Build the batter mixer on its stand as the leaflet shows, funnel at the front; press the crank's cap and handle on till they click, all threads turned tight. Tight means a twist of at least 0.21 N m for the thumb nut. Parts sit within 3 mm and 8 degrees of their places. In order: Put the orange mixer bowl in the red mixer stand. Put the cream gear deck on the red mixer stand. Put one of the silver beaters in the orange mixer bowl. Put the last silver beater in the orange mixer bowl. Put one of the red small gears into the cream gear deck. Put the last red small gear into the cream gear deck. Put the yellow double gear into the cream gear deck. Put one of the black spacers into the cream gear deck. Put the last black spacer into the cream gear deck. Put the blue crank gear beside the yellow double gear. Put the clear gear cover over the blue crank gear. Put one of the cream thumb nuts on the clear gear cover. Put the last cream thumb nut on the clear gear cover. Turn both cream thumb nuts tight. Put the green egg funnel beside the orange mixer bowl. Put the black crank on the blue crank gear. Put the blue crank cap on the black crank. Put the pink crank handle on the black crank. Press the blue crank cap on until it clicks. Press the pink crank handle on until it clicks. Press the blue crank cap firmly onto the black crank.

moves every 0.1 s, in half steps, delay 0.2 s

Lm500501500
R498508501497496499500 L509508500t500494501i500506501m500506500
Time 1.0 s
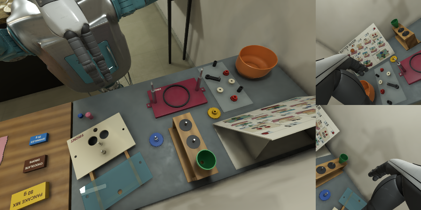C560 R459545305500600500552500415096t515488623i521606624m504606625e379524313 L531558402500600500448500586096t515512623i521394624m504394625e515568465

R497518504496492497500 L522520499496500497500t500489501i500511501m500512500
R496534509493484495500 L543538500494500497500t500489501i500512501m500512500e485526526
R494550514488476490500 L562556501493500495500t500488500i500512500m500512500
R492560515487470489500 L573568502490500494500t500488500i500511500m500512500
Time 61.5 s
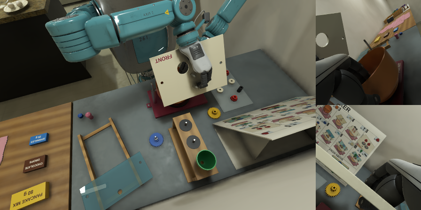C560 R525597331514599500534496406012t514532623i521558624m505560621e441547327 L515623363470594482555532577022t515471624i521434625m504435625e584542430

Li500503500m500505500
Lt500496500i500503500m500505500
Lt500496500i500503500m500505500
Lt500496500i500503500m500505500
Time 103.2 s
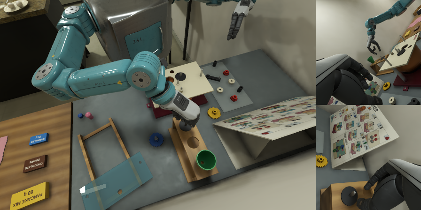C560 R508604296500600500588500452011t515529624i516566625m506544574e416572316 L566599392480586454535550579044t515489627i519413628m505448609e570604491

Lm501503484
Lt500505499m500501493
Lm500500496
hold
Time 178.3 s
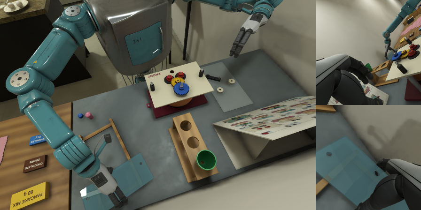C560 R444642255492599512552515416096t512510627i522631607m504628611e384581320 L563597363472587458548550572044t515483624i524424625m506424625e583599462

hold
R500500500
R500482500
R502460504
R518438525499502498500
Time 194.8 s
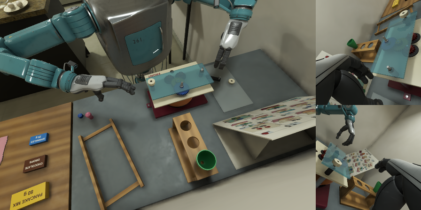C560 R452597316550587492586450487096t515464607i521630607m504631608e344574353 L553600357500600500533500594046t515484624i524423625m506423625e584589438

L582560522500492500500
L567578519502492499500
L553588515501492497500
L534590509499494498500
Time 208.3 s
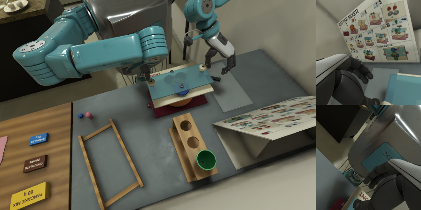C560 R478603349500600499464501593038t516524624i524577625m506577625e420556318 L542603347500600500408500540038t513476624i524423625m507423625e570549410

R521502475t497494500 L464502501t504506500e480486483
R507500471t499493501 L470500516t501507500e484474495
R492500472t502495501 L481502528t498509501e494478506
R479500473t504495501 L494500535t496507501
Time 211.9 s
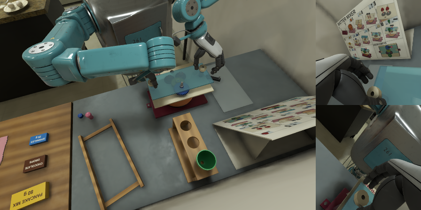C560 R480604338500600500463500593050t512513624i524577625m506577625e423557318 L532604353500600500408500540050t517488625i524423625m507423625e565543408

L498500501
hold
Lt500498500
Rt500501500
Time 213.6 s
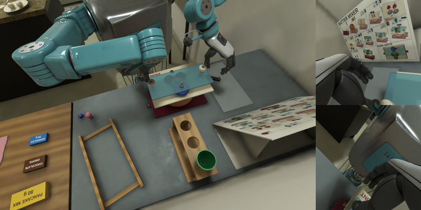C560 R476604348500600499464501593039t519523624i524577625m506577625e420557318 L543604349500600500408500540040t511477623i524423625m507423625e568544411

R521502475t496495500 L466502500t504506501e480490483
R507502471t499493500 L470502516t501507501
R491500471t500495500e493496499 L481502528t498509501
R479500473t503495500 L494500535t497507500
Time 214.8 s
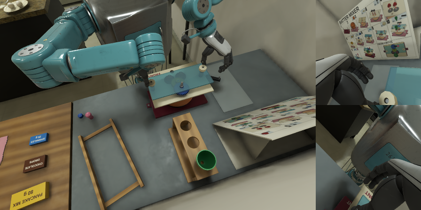C560 R473604346500600499464501593049t521513625i524577625m506577625e417558317 L543604352500600500408500540049t510486624i524423625m507423625e570544414

R539500504t494501500 L473502467t505500501
R536502488t492497501 L458502481t504502501
R524502473t492494501 L454500502t503503501
R513502464t494491501 L459500522t502503500
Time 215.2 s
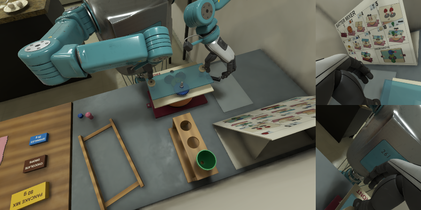C560 R479604349500600500463500593037t519525623i524577625m506577625e424556318 L540604344500600500408500540043t513481624i524423625m507423625e565544407

R496502459t498491501 L475500538t501502500e500486509
R485500458t501492500 L489500544t500501500
R489500467t502495500 L493500533
R500500479t503499500 L489500517t499500500
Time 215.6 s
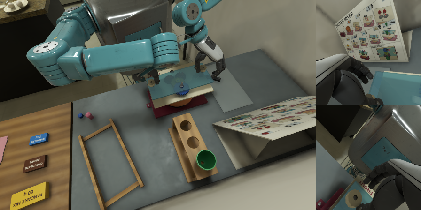C560 R481604341500600500463500593046t511516624i524577625m506577625e423558318 L534605350500600499408500540046t516484624i524423625m507423625e564542408

R503500489t503502500 L491500505
L496500500
R500500500
hold
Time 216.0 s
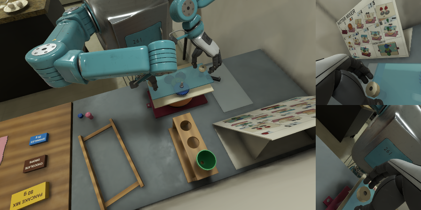C560 R480604337500600500463500593047t515515624i524577625m506577625e423558318 L532605353500600500408500540046t515484624i524423625m507423625e564542408

L500500500
hold
Rt500503500i500497500m500497500 Lt500497500i500503500m500502500
Rt500505500i500495500m500495500 Lt500495500i500505500m500504500
Ri500495500m500495500 Lt500495500i500505500m500504500
Rt500504500i500495500m500495500 Lt500496500i500505500m500504500
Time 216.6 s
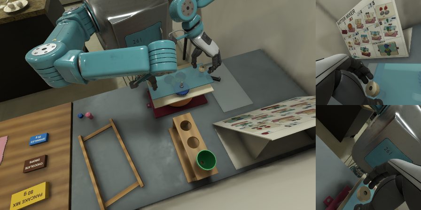C560 R480604337500600500463500593041t515518624i524574625m506575625e423558318 L532604353500600500408500540042t515482624i524425625m507425625e564542408

Rt500504500i500495500m500495500 L499500503t500496500i500505500m500504500
Rt500504500i500495500m500495500 Lt500496500i500505500m500504500
Rt500504500i500495500m500495500 L500500500t500496500i500505500m500504500
Rt500504500i500495500m500495500 Lt500496500i500505500m500504500
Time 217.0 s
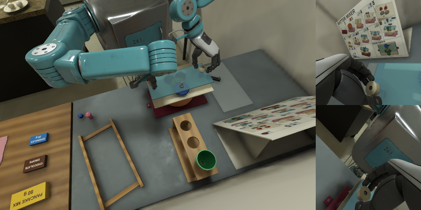C560 R480604337500600500463500593030t515523624i524568625m506568625e423558318 L532604353500600500408500540031t516477624i524432625m507430625e564542408

Rt500504500i500495500m500495500 Lt500496500i500499500m500504500
Rt500504500i499500500m500498500 Lt500495500m500504501
Rt501507499i499496499m500497499 Lt499500500m500502501
Rt502522493i498489496m500491495 Lt501487496i499509498m499506497
Rt504534486i498482493m499484492 Lt502473490i498516496m499512494
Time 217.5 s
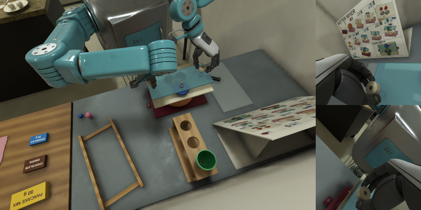C560 R480604337500600500463500593023t515527625i524565626m506564626e423558318 L532604353500600500408500540025t515473625i524432625m507434626e564542408

Rt504536484i497480493m499483492 Lt503469487i498518495m499515493
R500500500500506500500t504533486 L500500500500508500500t503475491i498514496m500511495
R500500500500532500500t504526491i498485495m500487495e474490498 L500500500500542500500
R500500500500558500500t504525491 L500500500500580500500
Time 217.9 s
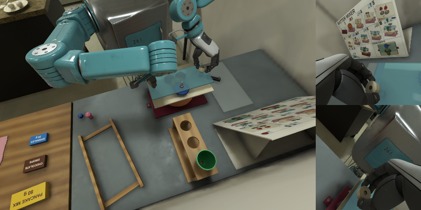C560 R480605337500600500465500594020t514529624i523564625m506563625e423558318 L532605353500600500409500542020t515470624i524434625m506436624e565542408

R500500500500572500500t504527490i498484495 L500500500500598500500
R500500500502572499500 L500500500500602500500e558528580
R500500500502546499500t504526490i497485495 L500500500500602500500t503472489i498516495m499512495
L500500500500602500500t504469487i498518494m499514494
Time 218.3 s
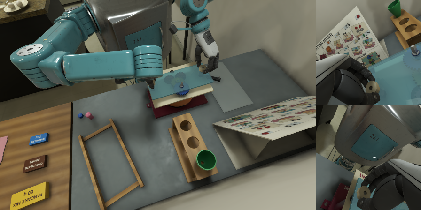C560 R480604337500600500511500599020t514528624i525564625m506563625e412558317 L532605353500600500452500588020t515470624i524434625m506436624e576546422

R500500500500502500500 L500500500500600500500t504465484i497519493m499516493e528532553
Rt506531487i497483494m499485493 L498500501500596500500
Rt506535485i496481493m499484492 L498500501500594500500i496519493
Rt506536484m499483492 L499500498500592500500t505467485
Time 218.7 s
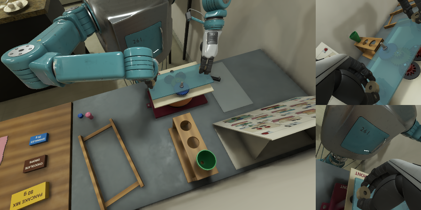C560 R480604337500600500518500598020t514528624i525564625m506563625e410558317 L532605353500600500522500597019t515470624i524435625m505436625e583553434

Ri496480492 L499500498499594498500e503552476
L498500501499598498500
L498500501500602500500
L496500502500604500500
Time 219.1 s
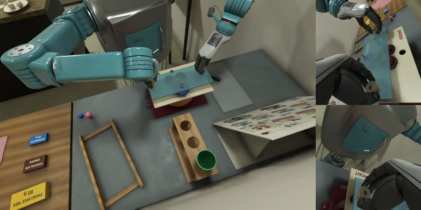C560 R480604337500600500518500598019t514529624i524564625m506562625e410557317 L532605353500600500579500562019t516470624i524434625m505436624e583563430

L496500502500606500500
L496500502499606498500e454506418
L497500504501604497500t502466484e446490420
L497500504501604497500
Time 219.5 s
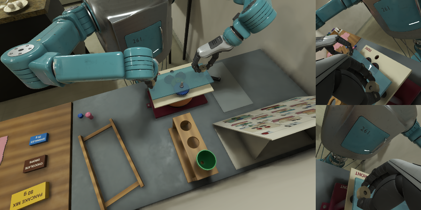C560 R480605337500600500518500598019t514529624i524564625m506562625e410557317 L532605353499600499600501491019t517470624i524435625m505437624e576568414

L497500504501582497500e450490440
L497500504501542497500
hold
hold
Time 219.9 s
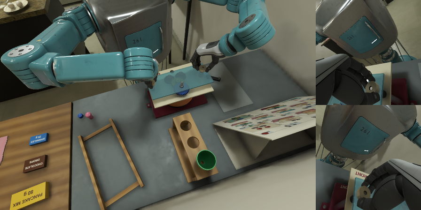C560 R480605337500600500518500598019t515529624i524564625m506562625e410558317 L532605353499600500580501440019t516471624i524435625m505437624e567566402

R500500500500546500500e459490504 L499500503501526497500
R500500500498592501500 L499500503501552497500e467478472
R498500501500612500500 L497500504501562497500e461456473
R498500501502604499500 L499500503499560498500e463454477
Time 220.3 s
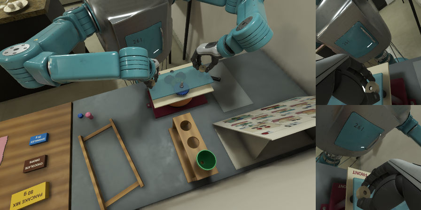C560 R480605337500600500548501588019t514529624i524564625m506562625e402556318 L532605353499600500568501426019t516471624i524435625m505437624e563564399

R499498503501566497500 L499498503499538498500m500513493
R501498502499526498500t508533486i497482493m499486493 L499498503501516497500
R501498502500506500500t510536484i497480493m499483492
hold
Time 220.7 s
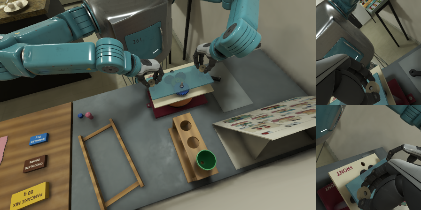C560 R480605337500600500584500554019t512528624i523563625m506562625e390552321 L532605353499600500545501411019t516471624i524435625m505438624e558559395

R501498502500506500500m500484492
R501500502500538500500
R501500502500570500500e472454524
R501498502500558500500
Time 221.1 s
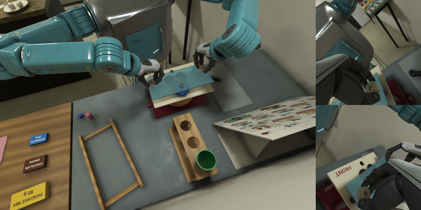C560 R480605337500600500590500544019t512528624i524563626m506562625e389551322 L532605353499600500544501410019t516471624i524435625m505437624e558559395

hold
R501498502500506500500t513537483
hold
hold
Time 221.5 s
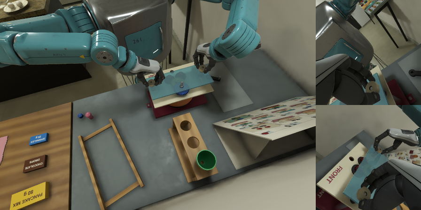C560 R480605337500600500598500520019t511528624i524562625m506562625e386545324 L532605353499600500544501410019t516471624i524435625m505437624e558559395

R500498500500532500500e502462517
R500500500498562501500 Lt501465484i497519493m501513494
R501498502498562501500 L500500504
R501498502500536500500t516537483
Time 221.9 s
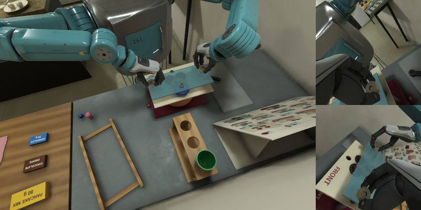C560 R480605337500600500600500500019t510528624i524562625m506563625e387539327 L532605353499600500544501410019t516471624i524435625m505437624e558559395

R500498500502514499500
hold
Rt518538483i496482492m499483492
Rt512524492i498489496m500489496 Lt502478493i498511497m499508497
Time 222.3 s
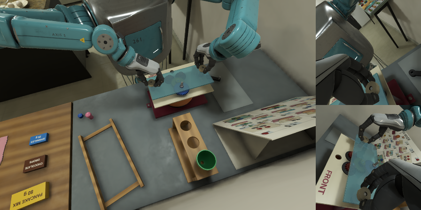C560 R480605337500600500599500485019t509528624i524562625m506563625e387536329 L532605353499600500544501410020t513471624i523436625m507437624e558559395

Rt502504499i500498499m500498499 Lt500496499i500502499m500502499
Rt500499500i500501500m500501500 Lt500501500i500499500m500499500
Rt500499500m500501500 Lt500501500i500498500m500499500
Rt501499500i500502500m500502500 L501500502t500501500i500498500m500498500
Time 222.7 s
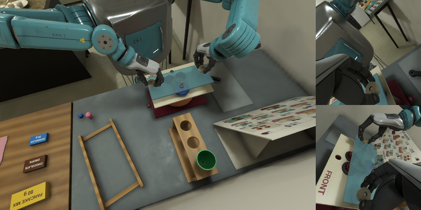C560 R480604337500600500599500484022t508526624i524563625m506564625e387536329 L531605353499600500544501410023t513474624i524435625m507436625e558559395

R500500500t501499500i500502500m500502500 Li500497500m500497500
Rt503494500i500508500m500507500 Lt501506499i500493500m500492500
Rt506490500i500511500m500510500 Lt501509499i500492500m500491500
Rt506493500m500508500 Lt501508500
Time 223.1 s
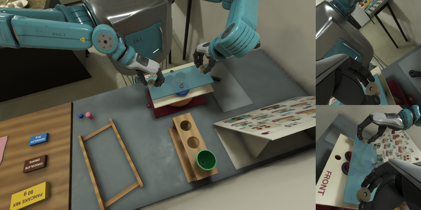C560 R480604337500600500599500484029t509523624i524567625m506568625e387536329 L531605353500600500544500410030t514476624i524431625m507432625e558559395

Rt503498500 Lt501503500
Lt501500501m500499501
Rt501501501
L500500500500494500500
Rt501501500 L500500500500484500500t500499500
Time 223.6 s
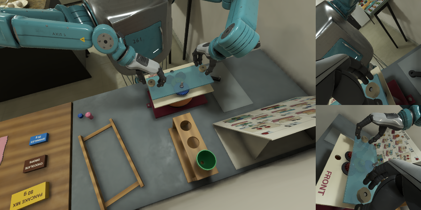C560 R480604337500600500599500484043t514517624i524576625m506576625e387536329 L532605353500600500544500410043t515483624i524425625m507425625e558559395

L500500500500466500500
L500500500500436500500m499500500e536494533
L502500499500412500500
L502500499500402500500
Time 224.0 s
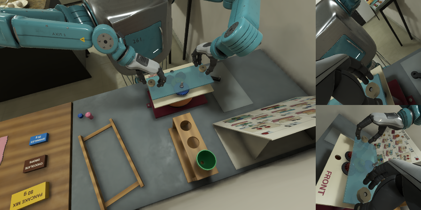C560 R480604337500600500599500484042t515518624i524576625m506576625e387536329 L531605353500600500560500420042t515482624i524425625m507425626e562558399

L500500500498402501500e561492576
L500500500498402501500
L501500502500402500500
L501500502500402500500m501499500e539476581
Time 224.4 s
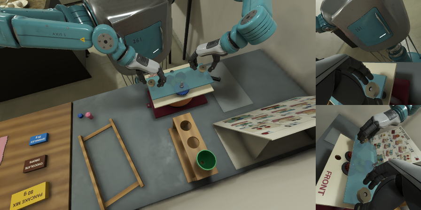C560 R480605337500600500599500484042t515519624i524576625m506576625e387536329 L532605353501600500598499478042t515482624i524425625m506425625e575557414

Re501506497 L500500500498402501500
L500500500498400501500
L500500500499404503500e501444558
L499500498499412503500
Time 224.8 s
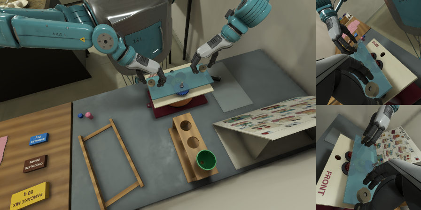C560 R480604337500600500599500484042t515519624i524576625m506576625e387537328 L532605353501600500588499548042t515482624i524425625m507424625e581550430

L499498498499420503500m499500500
L500498500499446503500
L500498500e487472505
hold
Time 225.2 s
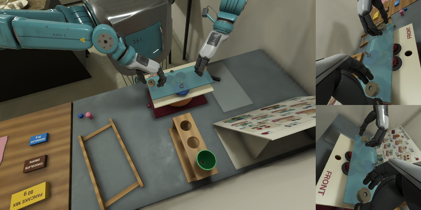C560 R480604337500600500599500484042t515519624i524576625m506576625e387537328 L532605353500600500544500590042t515482624i524425625m506424625e577537436

hold
Lt500498500i500501500m500502500
Lt500495500i500504500m500505500
hold
Lt500495500i500504500m500505500
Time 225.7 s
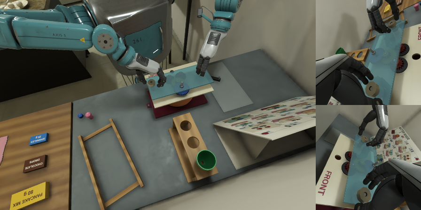C560 R480604337500600500599500484042t515519624i524576625m506576625e387537328 L532604353499600500540501591040t515481624i524426625m506425625e576536436

Lt500496500i500504500m500505500
Lt500496500i500504500m500505500
Lt500496500i500504500m500505500
Lt500496500i500504500m501500500
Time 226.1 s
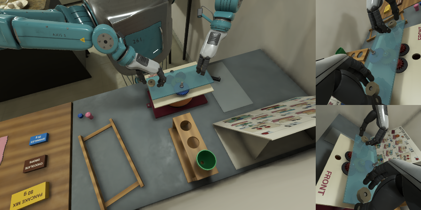C560 R480604337500600500599500484042t515519624i524576625m506576625e387537328 L532604353499600500540501591029t515475624i524431625m506432625e576536436

L501502502t500495500i500504500
Lt501490497i499504499m500506498
Lt502478493i499510497m499513495
Lt502474490i498513496m499516494
L500500500t502476491m499514494
